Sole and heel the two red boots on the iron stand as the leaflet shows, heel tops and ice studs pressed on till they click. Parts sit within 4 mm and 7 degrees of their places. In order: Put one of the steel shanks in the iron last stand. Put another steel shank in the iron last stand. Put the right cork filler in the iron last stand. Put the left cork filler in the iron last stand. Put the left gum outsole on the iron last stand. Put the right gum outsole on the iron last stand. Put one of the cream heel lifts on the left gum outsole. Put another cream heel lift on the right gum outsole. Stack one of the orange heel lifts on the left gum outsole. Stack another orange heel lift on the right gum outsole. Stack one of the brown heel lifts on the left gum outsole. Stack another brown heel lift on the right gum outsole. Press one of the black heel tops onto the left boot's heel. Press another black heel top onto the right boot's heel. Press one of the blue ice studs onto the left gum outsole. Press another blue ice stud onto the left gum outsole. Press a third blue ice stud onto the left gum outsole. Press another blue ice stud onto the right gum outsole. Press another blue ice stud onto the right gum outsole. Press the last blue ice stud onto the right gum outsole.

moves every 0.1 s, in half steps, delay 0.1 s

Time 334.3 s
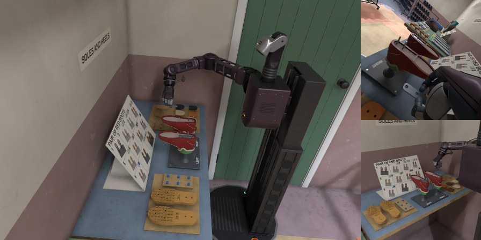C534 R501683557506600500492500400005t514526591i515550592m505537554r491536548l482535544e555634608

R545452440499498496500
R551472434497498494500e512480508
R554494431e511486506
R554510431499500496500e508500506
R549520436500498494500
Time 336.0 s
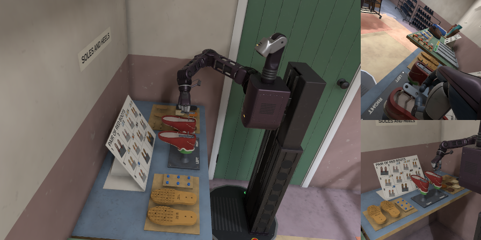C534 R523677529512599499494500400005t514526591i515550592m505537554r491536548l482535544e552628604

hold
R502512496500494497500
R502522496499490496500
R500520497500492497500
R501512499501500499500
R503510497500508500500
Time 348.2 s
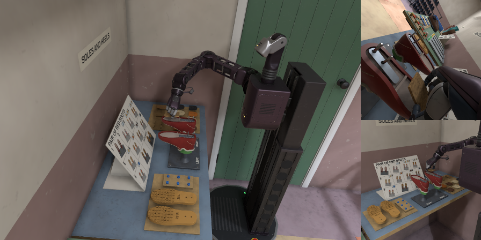C534 R502684531474597501494500400026t513514591i513566591m505538554r492536548l482534544e550630603

R503518497
R501516499
R499510499
R497510497
R494506497
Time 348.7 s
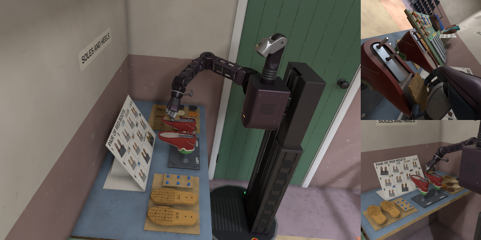C534 R502688531475597502494500400026t513514591i513566591m505538554r492536549l482534544e550632603

R494502497
R496502496
Rt500503499i500497499
R500502497t500501500i500499500
Rt500499500i500501500
Rt499497500i500503500
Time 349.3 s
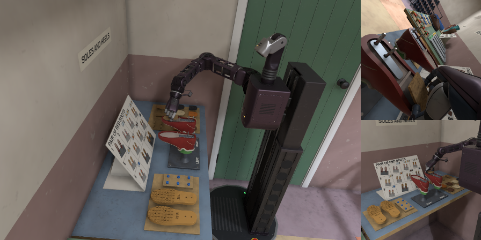C534 R500689531475597502494500400026t513513590i513566591m505538554r492536549l482534544e549632602

Rt500496501i500504500
hold
hold
hold
hold
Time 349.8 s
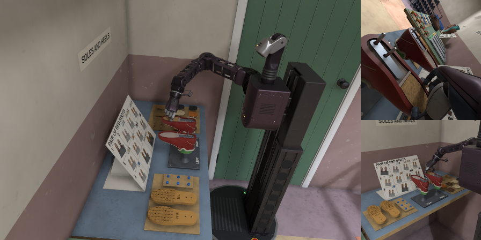C534 R500688531475597502494500400031t513510591i513570591m505538554r492536549l482534544e549632602

hold
R502482496
R501462501
R498452524499504501500i500500501m500499503r500499502l500500501
R494452549500506503500m500500505r500499504
R490466575500510503500m500500505l500499505e557494551
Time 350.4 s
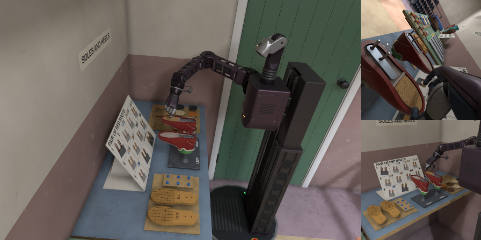C534 R500682534475597502493500400032t513509592i513570591m505537555r492535549l482534544e551630604

R486486589501512504500t500497503i500505506m500500505r500500503
R485506596501512504500t500494507i500506508
R485522596501512504500i500505506r500500502
R486536594503514506500m500500501l501500501
R488544590503514506500t500498501
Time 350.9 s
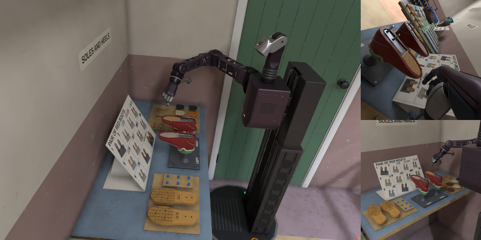C534 R496679558471596505483499402040t513504597i513576599m505537561r492535553l482533549e563631614

R488548584503514506500r500500501e543524523
R487552583503514506500e533520518
R487556583503512506500r500499501
R488556582503512506500
R488556582504514504500
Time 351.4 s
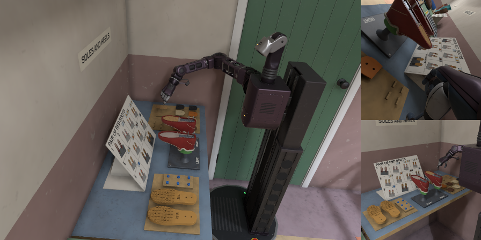C534 R491692583467594510470500404042t513502598i513576599m505537562r492534555l482533550e572637619

R488558582504514504500
R488558579503514506500
R488558579503514506500
R491554573504512504500
R492550568504512504500
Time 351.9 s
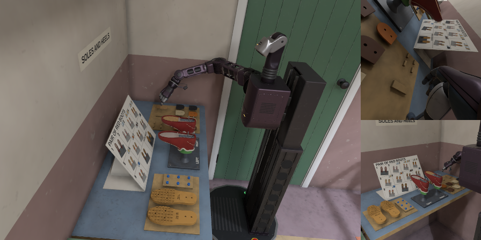C534 R487708607465592516459500409042t513502598i513576599m505537562r492534555l482533550e573645619

R494538549504512504500e486528488
R497526532503510503500e488520490
R499512514
hold
R503498494501500501500
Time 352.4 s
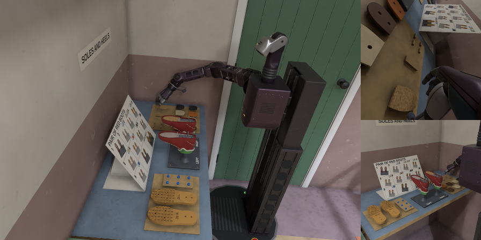C534 R485717620464591520451500413042t513502598i513576599m505537562r492534555l482533550e570651616

hold
hold
R514516495500502500500
R524532497
R519538497500502500500
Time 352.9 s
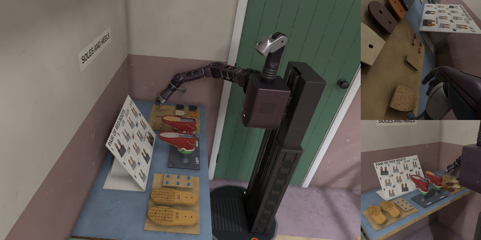C534 R486719620463591521451500413042t513502598i513576599m505537562r492534555l482533550e571651617

R509534495
R503520486
R504506478
R505498471
R506498468
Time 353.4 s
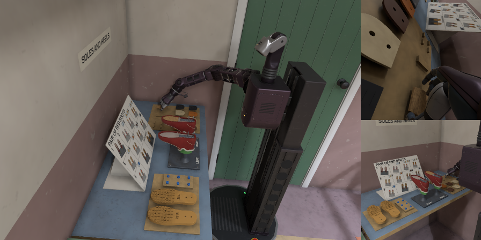C534 R488726618463591521450500413042t513502598i513576599m505537562r492534555l482533550e572655616

R504498469
R503498473
R501498483
R502498493
R501496504
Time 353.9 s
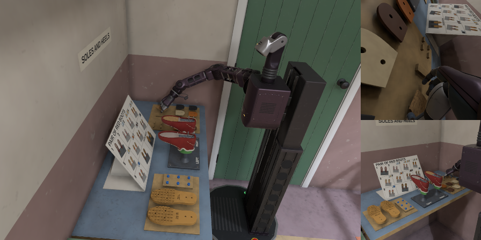C534 R489726612463591521450500413042t513502598i513576599m505537562r492534555l482533550e573654617

R498496515
R481504523501500499500
R464508525
R475506515
R496502501
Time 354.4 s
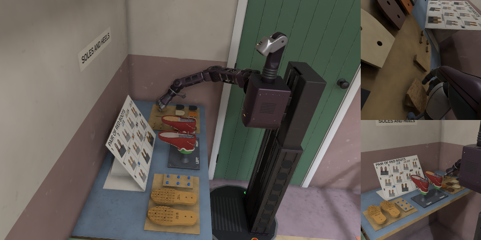C534 R484726618464591521450500413042t513502598i513576599m505537562r492534555l482533550e567657613

hold
hold
R505500493
R503500492500502500500
R505500493
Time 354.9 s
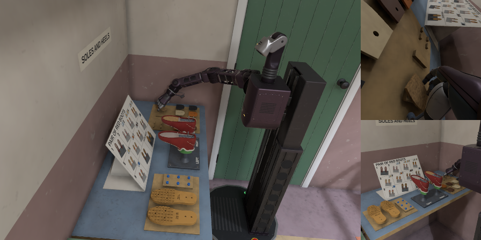C534 R483727619464591521450500413042t513502598i513576599m505537562r492534555l482533550e566658612

hold
hold
Rt500502498i500496495
Rt500505494i500495494
R503500494i500495494
Rt500504495i500496496
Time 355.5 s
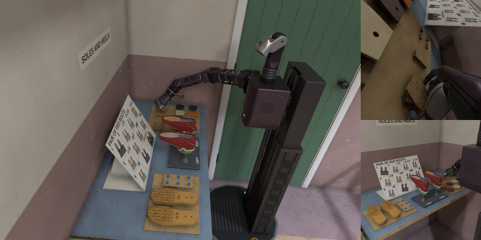C534 R483727619464591521449500414036t513506595i513572595m505537562r492534555l482533550e566658612

Rt500504497i500495498
Rt500506498
Ri500496500
Rt501504500i501495500
Rt500501499i500498499
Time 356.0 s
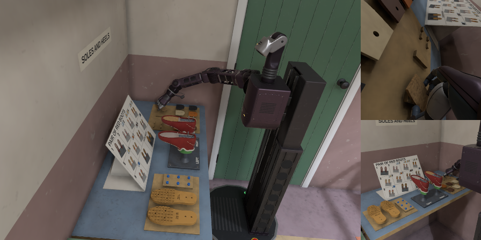C534 R483728618464591521449500414027t513512591i513566592m505537562r492534555l482533550e566658612

Rt500504499i500496498m500500499r500500498l500500499
Rt500505499i500496498m500500497l500500498
Rr500500497
Rm500500497l500500498
Rm500500497r500500498l500500498
Rr500500498
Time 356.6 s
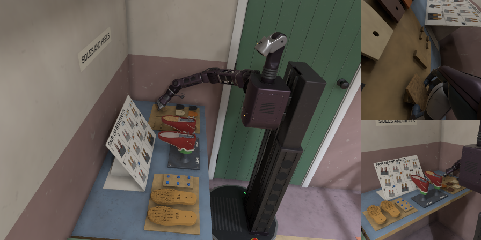C534 R483728618464591521449500414026t513513590i513566591m505537559r492533552l482533547e566658612

hold
Rm500500498r500500498l501501498
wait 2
R503490494m500500499r500501499l500501499e496496498
R503478494
R503468494
R505460490
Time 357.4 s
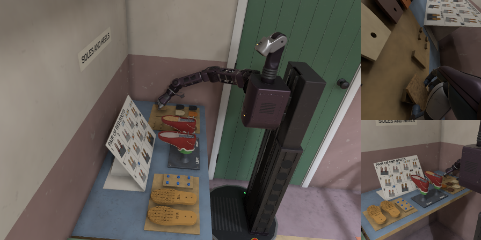C534 R483726618464591521449500414026t513513590i513566591m505537555r492534549l482535544e566656613

R508450468501496499500r499501499
R510442440500492497500
R512440421499492496500
R514438414499490496500
R514438411497490497500e508466509
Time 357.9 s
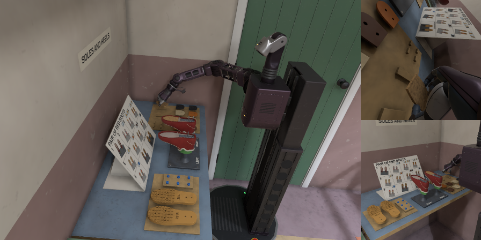C534 R484712608464591520453500412026t513513590i513566591m505537555r491535548l482535544e570647617

R514440409497490497500e501466504
R514440406497490494500
R514442406497490494500
R514442409499490496500
R514442409499490496500
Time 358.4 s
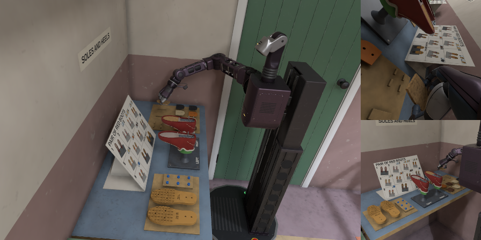C534 R487696584465593515461500408026t513513590i513566591m505537555r491535548l482535544e570637618

R514444409499490496500e486474491
R514444406497490497500e485474489
R513448404497490497500e482474487
R513452404499488496500
R514456403499488496500
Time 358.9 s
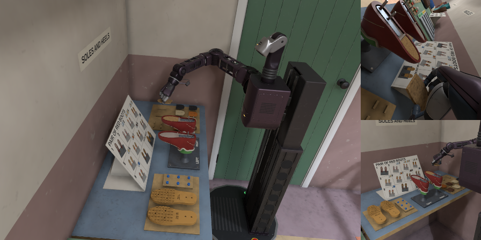C534 R490681562467594511469500405026t513513590i513566591m505537555r491535548l482535544e563628613

R514460400499490496500
R514466397499490496500
R516476396499490496500e469480466
R516492396499490496500e468484462
R516506393499490496500e465492456
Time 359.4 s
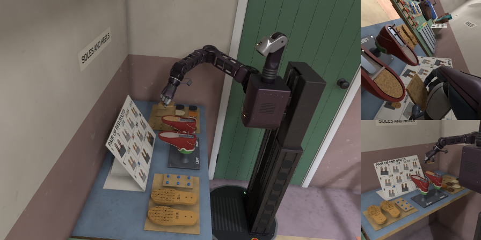C534 R494670533470595507480501402026t513513590i513566591m505537555r491535548l482535544e550621601

R514522397497490497500e466504458
R513536401499490499500e467512455
R512546407500490497500e467520452
R513546417499490496500e473524459
R510536437497492497500
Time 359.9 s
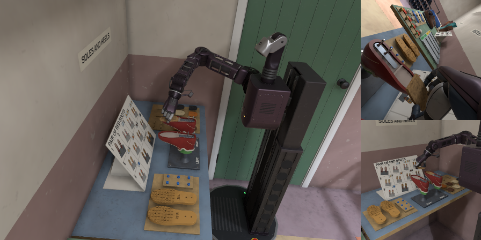C534 R498676506473596504489501401026t513513590i513566591m505537555r491535548l482535544e538620582

R508526455499494499500
R505514476500496500500
hold
hold
hold
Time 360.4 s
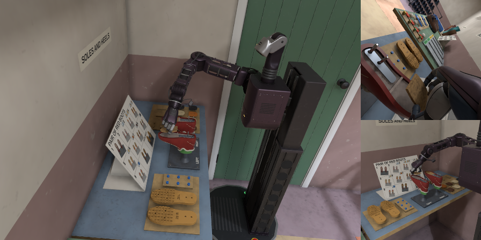C534 R499682496474597502494501400026t513513590i513566591m505537555r491535548l482535544e534624575

hold
hold
R500504497
hold
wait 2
R507510499
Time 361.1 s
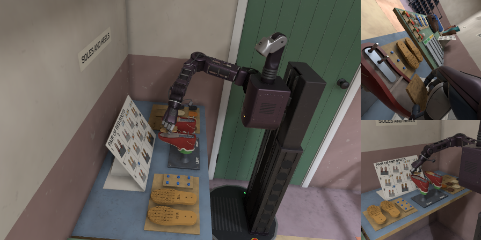C534 R499682496474597502494500400026t513513590i513566591m505537555r491535548l482535544e534624575

R510518499
R509520498499500499500
R506520497
R503518497
R500516497
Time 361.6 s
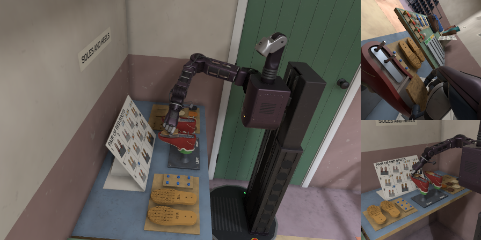C534 R500687496475597501494500400026t513513590i513566591m505537555r491535548l482535544e533626575

R497512497
R496508498
R496506498
R494504497
R494502497
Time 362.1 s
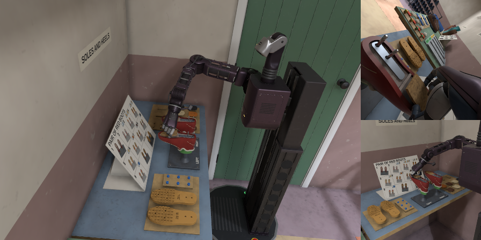C534 R499689496475597501494500400026t513513590i513566591m505537555r491535548l482535544e533628575

Rt500503500i500497500
Rt500501500i500499500
Rt500499500i500501500
Rt499497500i500503500
R500504497t500496501i500503500
hold
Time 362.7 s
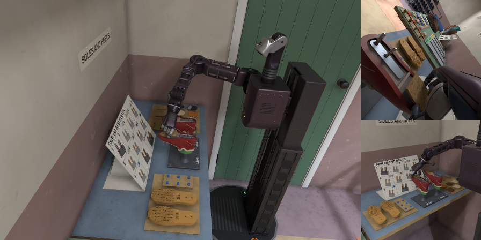C534 R498689496475597501494500400028t513512591i513567591m505537555r491535548l482535544e533628574

Rt500498501
hold
Rt500498501
hold
Rt500497501
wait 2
R501488499
R500470500t501497501
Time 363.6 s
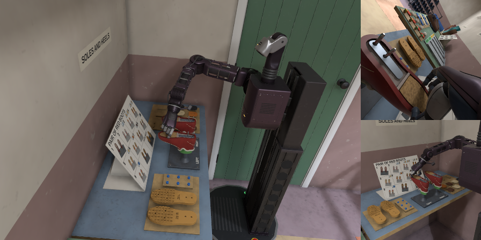C534 R498688496475597501494500400031t512510591i513569591m505537555r491535548l482535544e533628574

R500460497500500494500t500499500m500500502r500500502l500500501
R500458497499500487500t500501500i500501501m500500505l500500502
R497460497498500477500t500501499m500500505r500499505l501498504
R497460497498498472500m500500505l500499503e504500510
R499462496500498473500r500499504e503496506
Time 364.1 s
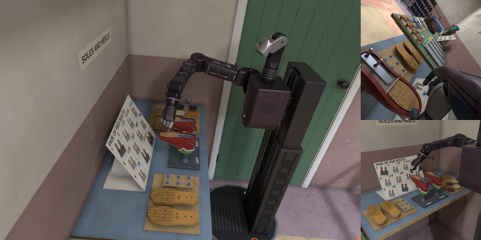C534 R498678496485599501494500400033t513508592i513570592m505537559r491535551l482535546e533625574

R499464496499500479500m500500502l500500501e503496506
R500480497l500500501
R501494499500500497500m500500501r500500501
hold
hold
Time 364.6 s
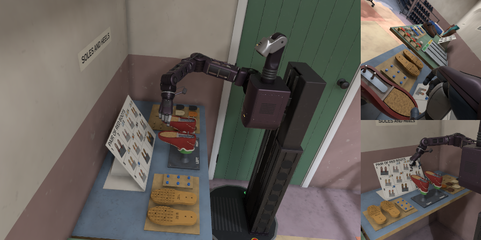C534 R498671496500600500495500400033t513508591i513570592m505537562r491534555l482534549e533624572

hold
hold
B500504503
B499514511
B497528523
B495541534
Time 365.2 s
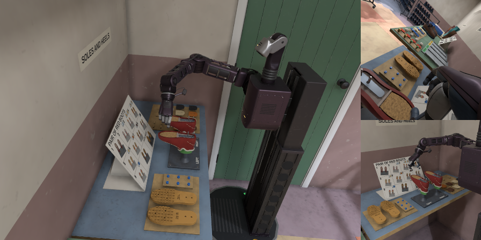C534 R499671490500600499497499400033t513508591i513570592m505537562r491534555l482534549e532624568

B494551542
B493557546
B493558547
B493557547
B495549539
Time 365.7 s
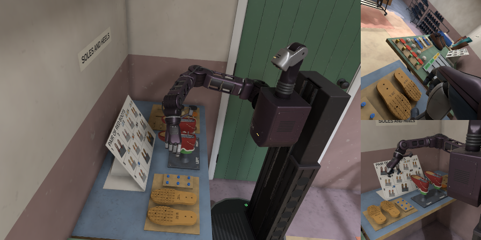C534 R508670438499600501514501401033t513508591i513570592m505537562r491534555l482534549e526624526

B496538531
B497524520
hold
hold
hold
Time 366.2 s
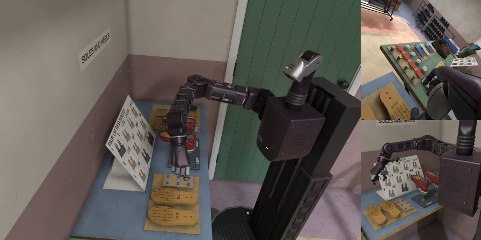C534 R514671416500600500522501402033t513508591i513570592m505537562r491534555l482534549e526624501

hold
hold
hold
hold
hold
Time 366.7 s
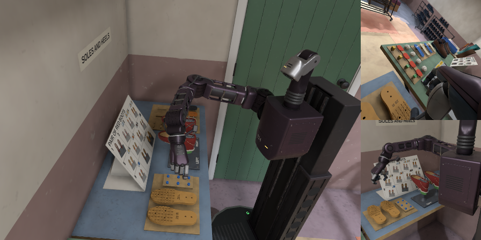C534 R513671417500600500521500402033t513508591i513570592m505537562r491534555l482534549e526625502

hold
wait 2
Rt500499503i500502504m500500503
Rt502494509i501508510m499504519
Rt501488512i504515512m499524537
Rt499484509i504515508m499544538
